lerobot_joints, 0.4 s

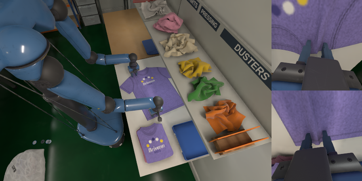R joints 4 17 66 0 -83 -103, 531 -246 15, 0 0 -100, 99 16 0, 32. L joints -6 5 82 0 -87 -75, 461 177 14, 0 0 -100, -99 -16 0, 32. Torso joints 785. Base. Camera 331 -576 1002, 9 50 -86, 97 -23 -3
{"right_j1.pos": 3.9, "right_j2.pos": 17.1, "right_j3.pos": 65.8, "right_j4.pos": 0.0, "right_j5.pos": -82.9, "right_j6.pos": -103.0, "right_grip.pos": 34, "left_j1.pos": -5.9, "left_j2.pos": 5.0, "left_j3.pos": 81.9, "left_j4.pos": 0.0, "left_j5.pos": -86.8, "left_j6.pos": -74.9, "left_grip.pos": 34, "t1.pos": 785.4, "forward.pos": 0.0, "left.pos": 0.0, "turn_left.pos": 0.0}

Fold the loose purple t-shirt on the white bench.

{"right_j1.pos": 3.9, "right_j2.pos": 17.2, "right_j3.pos": 65.1, "right_j4.pos": 0.0, "right_j5.pos": -82.3, "right_j6.pos": -103.0, "right_grip.pos": 28, "left_j1.pos": -5.9, "left_j2.pos": 5.3, "left_j3.pos": 81.3, "left_j4.pos": -0.1, "left_j5.pos": -86.7, "left_j6.pos": -74.9, "left_grip.pos": 28, "t1.pos": 785.0, "forward.pos": -0.1, "left.pos": 0.1, "turn_left.pos": 0.0}
